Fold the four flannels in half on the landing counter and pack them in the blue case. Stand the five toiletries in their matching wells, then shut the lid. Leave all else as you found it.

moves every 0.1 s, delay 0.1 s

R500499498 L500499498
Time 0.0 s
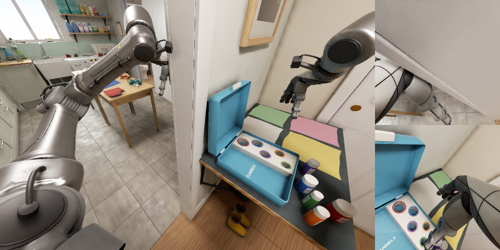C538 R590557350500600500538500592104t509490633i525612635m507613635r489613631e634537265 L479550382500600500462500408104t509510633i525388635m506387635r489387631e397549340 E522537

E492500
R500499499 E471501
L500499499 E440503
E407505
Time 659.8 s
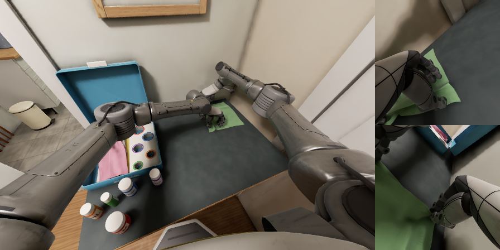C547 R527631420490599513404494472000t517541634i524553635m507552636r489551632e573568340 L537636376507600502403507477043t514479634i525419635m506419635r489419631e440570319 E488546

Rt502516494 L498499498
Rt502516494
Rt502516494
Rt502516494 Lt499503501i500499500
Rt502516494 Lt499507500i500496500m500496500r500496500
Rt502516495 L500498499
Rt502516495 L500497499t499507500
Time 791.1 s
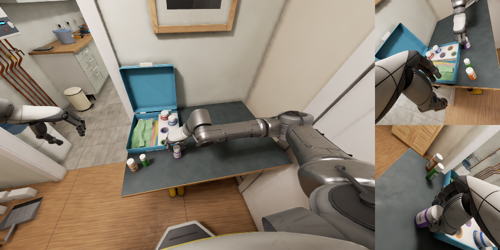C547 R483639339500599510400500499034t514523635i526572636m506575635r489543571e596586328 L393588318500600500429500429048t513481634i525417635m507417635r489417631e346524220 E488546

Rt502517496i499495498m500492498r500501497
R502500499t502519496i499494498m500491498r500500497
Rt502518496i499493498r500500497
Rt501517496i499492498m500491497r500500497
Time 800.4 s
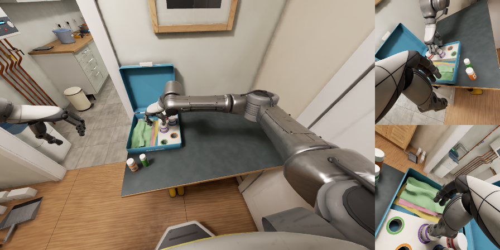C547 R454623367502599510401500515054t513516634i526586635m507586635r489544571e566573341 L393588318500600500429500429048t513481634i525417635m507417635r489417631e346524220 E488546

R478498454500513501500
R480499457500513501500
R481500458500513500500
R480500458500513500500
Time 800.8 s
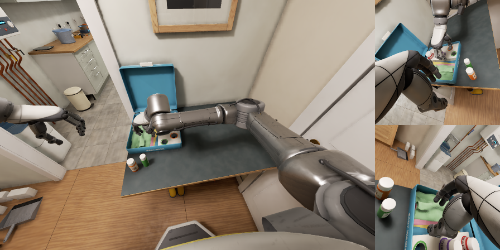C547 R445623348503599510406500534054t513516634i526586635m507586635r489544571e557580340 L393588318500600500429500429048t513481634i525417635m507417635r489417631e346524220 E488546

R480501458500513500500
R481501460500513500500e462511492
R481501463500513500500e462509491
R483504468500511500500
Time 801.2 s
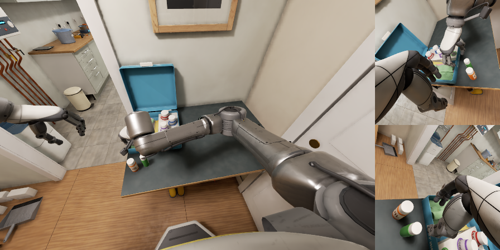C547 R436623330505599509415500553054t513516634i526586635m507586635r489544571e542587337 L394588318500600500429500429048t513481634i525417635m507417635r489417631e346524220 E488546

R487507474500509500500
R491510482500506500500
R494510488500503500500
R497506494
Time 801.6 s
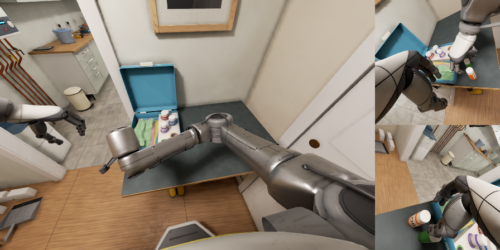C547 R430627321506599508422500563054t513516634i526586635m507586635r489544571e530592332 L394588318500600500429500429048t513481634i525417635m507417635r489417631e346524220 E488546

R500502498500501500500
hold
hold
R502503499
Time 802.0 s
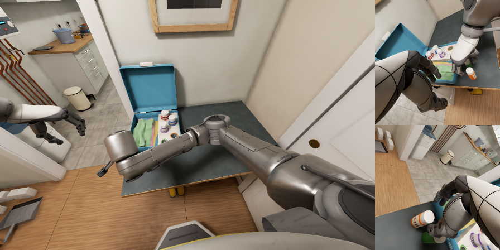C547 R429628320507599508423500564054t513516634i526586635m507586635r489544571e528593331 L394588318500600500429500429048t513481634i525417635m507417635r489417631e346524220 E488546

R502507500
R501511500
R501513500
R501514500
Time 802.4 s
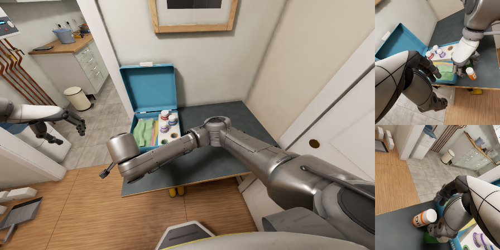C547 R429632320507599508423500564054t513516634i526586635m507586635r489544571e529595330 L394588318500600500429500429048t513481634i525417635m507417635r489417631e346524220 E488546

R501514499
R501512499
R502509499e502501500
R502504500e501498501
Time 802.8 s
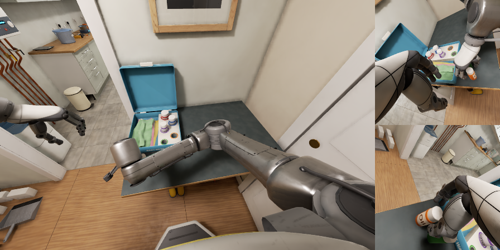C547 R429638320507599508423500564054t513516634i526586635m507586635r489544571e530598329 L394588318500600500429500429048t513481634i525417635m507417635r489417631e346524220 E488546

R501500500
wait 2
Rt501503500i500496500m500497500
Rt501505500i500495500m500495500
Ri500495500
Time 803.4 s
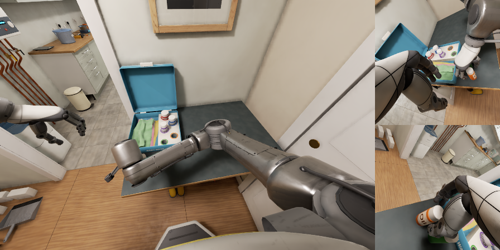C547 R429639320507599508423500564052t513517634i526585636m507585635r489544571e530598329 L394588318500600500429500429048t513481634i525417635m507417635r489417631e346524220 E488546

Rt501504500i500495500m500496500
Rt501504500i500495500m500496500
Ri500495500m500496500
Rt501503500i500495500m500496500
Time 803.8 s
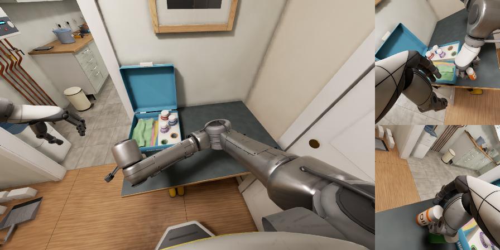C547 R429639320507599508423500564040t514522634i526578636m507579635r489544571e530598329 L394588318500600500429500429048t513481634i525417635m507417635r489417631e346524220 E488546

Rt501503500i500495500m500496500
Rt501503500i500494500m500496500
Rt501503500i500494500m500496500
Rt501503501i500494500m500496501
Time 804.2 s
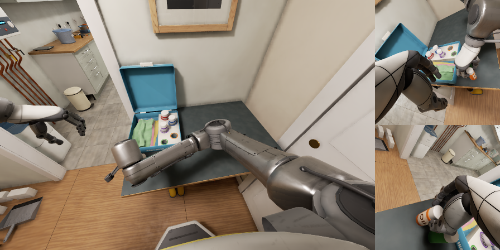C547 R429639320507599508423500564031t515526634i526571636m507574635r489544571e530598329 L394588318500600500429500429048t513481634i525417635m507417635r489417631e346524220 E488546

Rt500499500i500499499m500496500
Rt500501500i500498500m500499500
Rt501509498i499495499m499498499r500500499
Rt502516496i499492498m499495498r500500497
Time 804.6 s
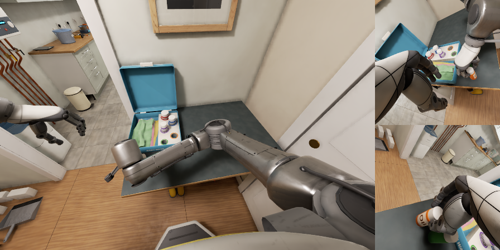C547 R429639320507599508423500564028t514525634i526568635m507571636r489544571e530598329 L394588318500600500429500429048t513481634i525417635m507417635r489417631e346524220 E488546

Rt501515497
Rt501514497i499492498m500493498r500500497
Rt501514497r500500497
Rt501514497i498491498r500500497
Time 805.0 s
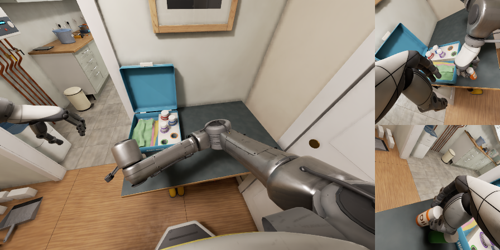C547 R429639320507599508423500564025t515528634i526567636m506571635r489544568e530598329 L394588318500600500429500429048t513481634i525417635m507417635r489417631e346524220 E488546

Rt501515496r500500497
Rt501515496i498492497m500494497r500501497
R501497499t501515496r500501497
R501492499t501515496r500501497
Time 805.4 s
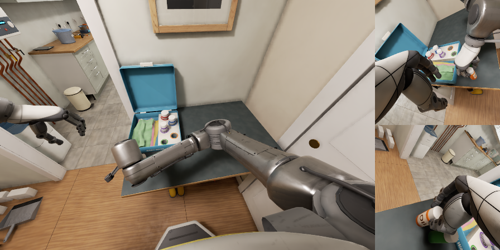C547 R429639320507599508423500564025t515528634i526567636m507570635r489544564e530598329 L394588318500600500429500429048t513481634i525417635m507417635r489417631e346524220 E488546

R501486499t501515496i499491497
R501480499t501516496r500501498
R502474500500499500500t501517496m500493498
R502468500500498500500t501519495i498490497m500492497r500501499
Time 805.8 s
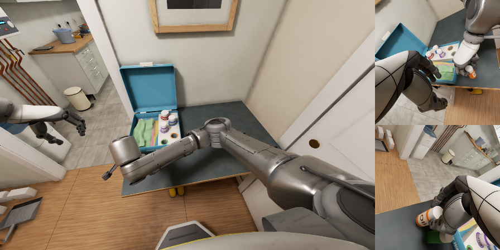C547 R429634320507599508423500564024t515528634i526567636m507570635r489545561e529596330 L394588318500600500429500429048t513481634i525417635m507417635r489417631e346524220 E488546

R504465502500497500500t501519495
R506464504500496500500t501519495m499491497e502478511
R509469507500496500500t501519495
R510480508500495500500t501519495
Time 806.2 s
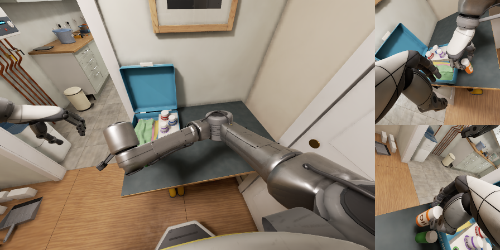C547 R431619321506599508420500560024t515528634i526567636m507570635r489546560e530588334 L394588318500600500429500429048t513481634i525417635m507417635r489417631e346524220 E488546

R512490510500494500500t501519495
R515496513500492500500t501519495
R518499516500491500500t501519495
R520499518500491500500t501519495
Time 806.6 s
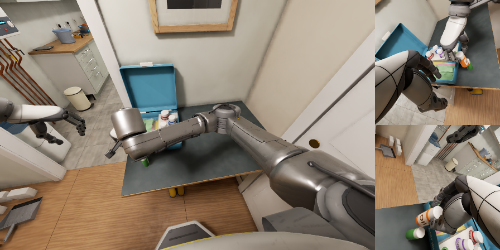C547 R435614326505599509415500552024t515528634i526567636m506570635r489546560e537584337 L394588318500600500429500429048t513481634i525417635m507417635r489417631e346524220 E488546

R522499521500491500500t500519495
R524499522500491500500t500519495
R526499524500491500500t500519495
R528499526500491500500t500519495
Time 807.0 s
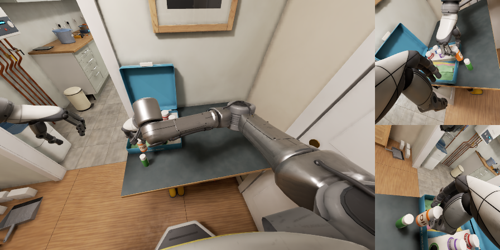C547 R444614335504599510408500540024t515528634i526567636m506570635r489546560e551582339 L394588318500600500429500429048t513481634i525417635m507417635r489417631e346524220 E488546

R528499526500491500500t500519495
R528499526500491500500t500519495
R527499526499491500500t500519495
R527499525499491500500t500519495
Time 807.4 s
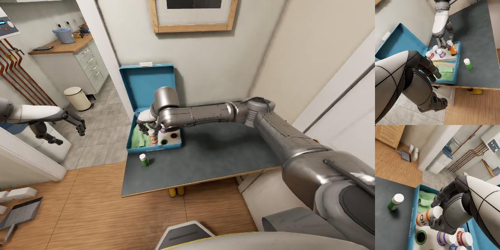C547 R456614347503599510404500526024t515528634i526567636m506570635r489546560e566578340 L393588318500600500429500429048t513481634i525417635m507417635r489417631e346524220 E488546

R526498524500491500500t500519495
R524499522500491500500t500519495e521484499
R522499521500491500500t500519495
R520500519500492500500t500519495
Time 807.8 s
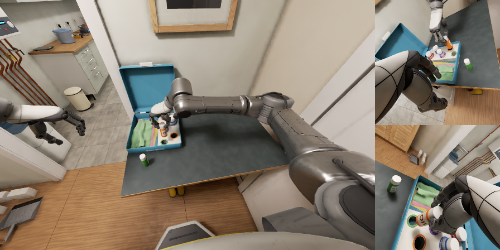C547 R467614358501599510401500512024t515528634i526567636m506570635r489546560e578572339 L393588318500600500429500429048t513481634i525417635m507417635r489417631e346524220 E488546

R518506517500493500500t500519495
R517516516500495500500t500519495i498489497
R515523512500497500500t500519495
R509524507501498500500t499519495
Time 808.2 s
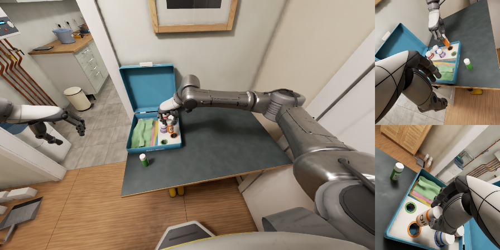C547 R474618366500600510400500501024t515528634i526567636m506570635r489546560e584570338 L393588318500600500429500429048t513481634i525417635m507417635r489417631e346524220 E488546

R505520502t499519495
R502514499500499500500t499519495m500492497
R501508499t499519495
R501503499t499519495
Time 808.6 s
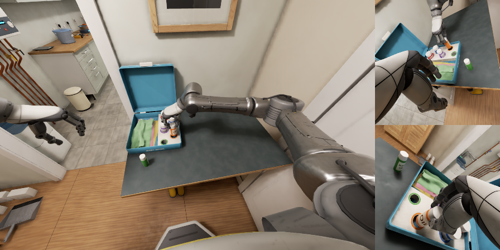C547 R477627368500599510400500499024t515528634i526567636m506570635r489546560e585575336 L393588318500600500429500429048t513481634i525417635m507417635r489417631e346524220 E488546

Rt499519495
Rt499519495
Rt499519495
R501499499t499519495
Rt499519495
R501500499t499519495
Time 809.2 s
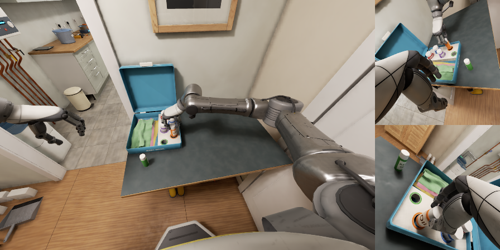C547 R477628368500599510400500499024t515528634i526567636m507570635r489546560e584576336 L393588318500600500429500429048t513481634i525417635m507417635r489417631e346524220 E488546

R501502499t499519495
R501503498t499519495
R501504499t499519495
R501505499t499519495
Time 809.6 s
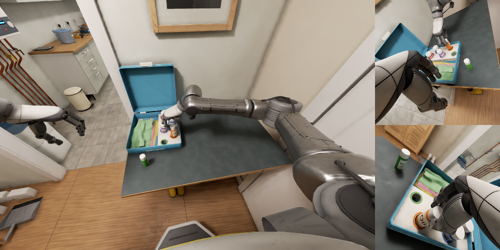C547 R477629368500599510400500499024t515528634i526567636m507570635r489546560e584576336 L393588318500600500429500429048t513481634i525417635m507417635r489417631e346524220 E488546

R501505499t499519495
R501504499t499519495
R501504499t499519495
R501505499t499519495
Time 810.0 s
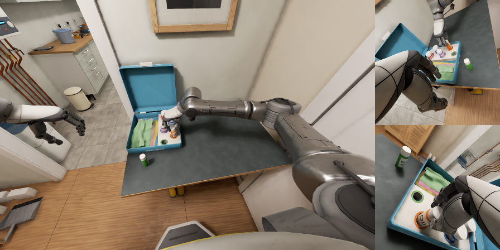C547 R476632368500599510400500499024t515528634i526567636m507570635r489546560e584578335 L393588318500600500429500429048t513481634i525417635m507417635r489417631e346524220 E488546

R501505499t498519495
R501504499t498519495
R502504499t498519495
R502505499t498519495
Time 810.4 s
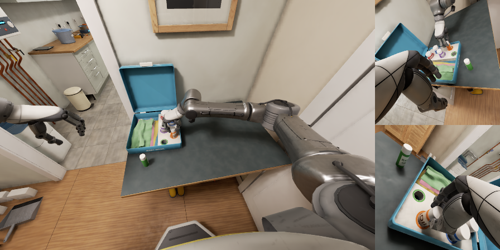C547 R476634368500599510400500499024t515528634i526567636m507570635r489546560e584579335 L393588318500600500429500429048t513481634i525417635m507417635r489417631e346524220 E488546

R501505499t498519495m500492497
R501504499t498519495
R501503499t498519495
R501502499t498519495
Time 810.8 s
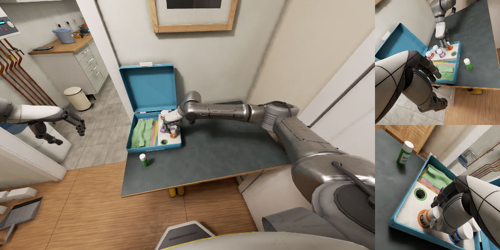C547 R477637368500599510400500499024t515528634i526567636m507570635r489546560e584581335 L393588318500600500429500429048t513481634i525417635m507417635r489417631e346524220 E488546

R501502499t498519495
Rt498519495
R501499499t498519495
Rt498519495
Rt498519495
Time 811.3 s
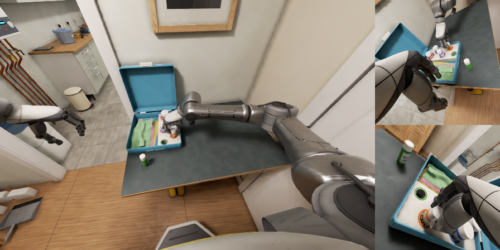C547 R476637368500599510400500499024t515528634i526566636m507570635r489546560e584581335 L393588318500600500429500429048t513481634i525417635m507417635r489417631e346524220 E488546

Rt498519495
Rt498519495
Rt498519495
Rt498516496i498491497m500493498
Rt499507499i499496499m500497499
Rt500499500i500501500m500501500
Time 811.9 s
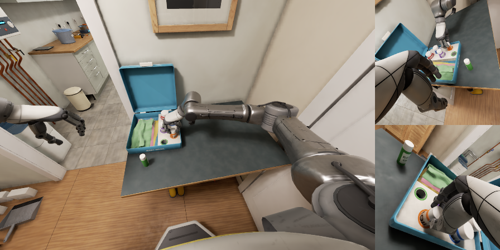C547 R476637368500599510400500499024t515528634i526566636m507570635r489546560e584581335 L393588318500600500429500429048t513481634i525417635m507417635r489417631e346524220 E488546

hold
Ri500501500m500501500
Rt500500499i500501500m500501500
Rt500499500i500502500m500502500
Rt499495500i500507500m500506500r500499502
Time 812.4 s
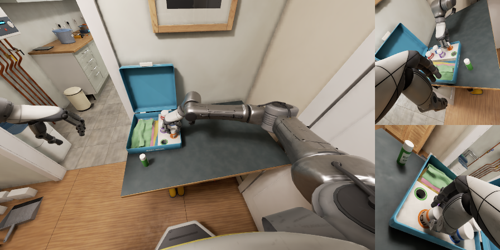C547 R476637368500599510400500499029t514526634i526568636m507572636r489546560e584581335 L393588318500600500429500429048t513481634i525417635m507417635r489417631e346524220 E488546

Rt499492500i500512499m500509500r500499506
Rt499493500i499512499m500508500r500499506
Rt499497500r500499506
Ri500503500r500499505
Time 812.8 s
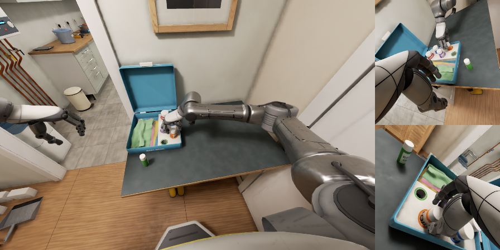C547 R476637368500599510400500499046t513519634i526580635m507581636r489545565e584581335 L393588318500600500429500429048t513481634i525417635m507417635r489417631e346524220 E488546

Rt500501500r500499504
hold
hold
R501491498
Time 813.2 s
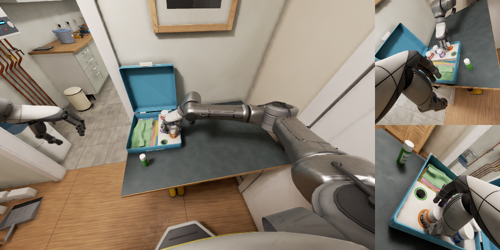C547 R476637368500599510400500499048t513518634i526583635m507582636r489544571e584581335 L393588318500600500429500429048t513481634i525417635m507417635r489417631e346524220 E488546

R501483498r500500501
R501477498
R500475496
R494479489500502500500
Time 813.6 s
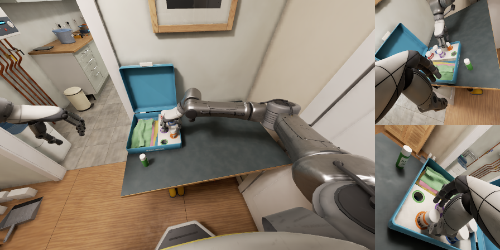C547 R476631368500599510400500499048t513519634i526583635m507582636r489544571e584578335 L393588318500600500429500429048t513481634i525417635m507417635r489417631e346524220 E488546

R487485480500505500500
R478489469500506500500
R473493462500506500500
R471496461501505500500
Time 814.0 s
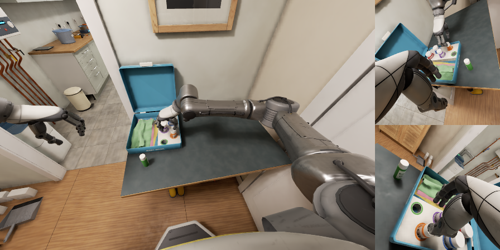C547 R470624360501599510400500505048t513519634i526583635m507582636r489544572e581577337 L393588318500600500429500429048t513481634i525417635m507417635r489417631e346524220 E488546

R472498463500505500500
R473499465500506500500
R474500466500506501500
R474500467500506501500
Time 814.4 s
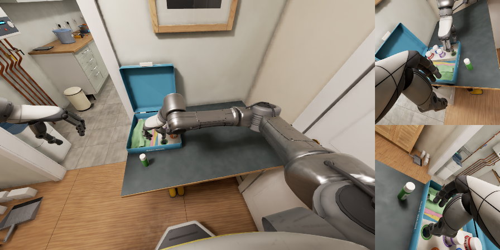C547 R458623344502599510401501514048t513519634i526583635m507582636r489544572e569584337 L393588318500600500429500429048t513481634i525417635m507417635r489417631e346524220 E488546

R475501468500506500500
R479504473500505500500
R483506478500504500500
R489509485
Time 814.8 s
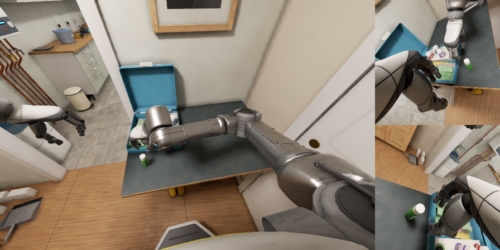C547 R446624331503599510403500523048t513519634i526583635m507582636r489544572e556590336 L393588318500600500429500429048t513481634i525417635m507417635r489417631e346524220 E488546

R494510490500501501500
R498507494
hold
hold
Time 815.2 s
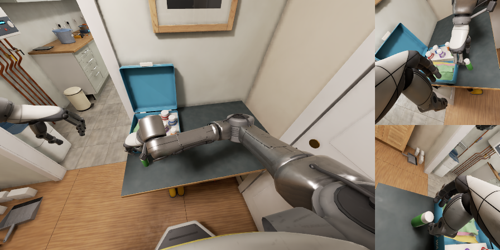C547 R443628326503599510403500525048t513519634i526583635m507582636r489544572e551595334 L394588318500600500429500429048t513481634i525417635m507417635r489417631e346524220 E488546

hold
R501502500
R501507500
R501511500
R501513500
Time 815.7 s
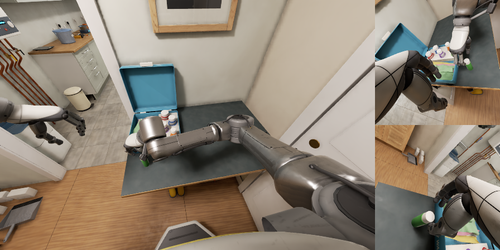C547 R443630326503599510403500525048t513519634i526583635m507582636r489544572e551595334 L394588318500600500429500429048t513481634i525417635m507417635r489417631e346524220 E488546

R501513500
R501513499
R501511499501500500500
R502509499
